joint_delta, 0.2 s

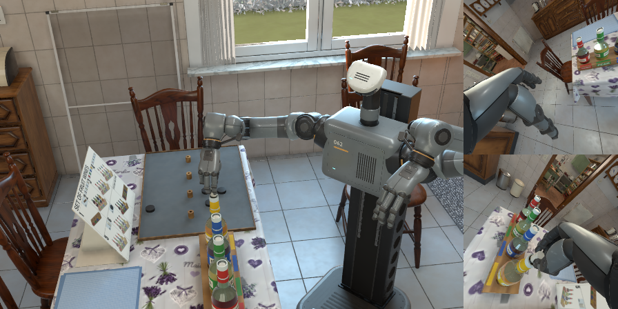R joints 21 72 6 122 83 -82 10, 533 -303 297, 5 1 -100, 87 49 5, 11, tips 16 32 123, 25 60 125, 6 59 124, -14 43 56. L joints 57 114 -16 123 114 -78 32, 461 299 458, 1 -1 -100, -99 17 -1, 96, tips 17 13 122, 29 -106 123, 6 -107 125, -18 -107 121. Torso joints 588. Base. Camera 1532 725 1321, -62 -58 -53, -66 75 -4

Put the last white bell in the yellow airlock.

R472492511514482519495489t502513496i499491497m500496498r500499501 L499498500499498499500500 B500500500
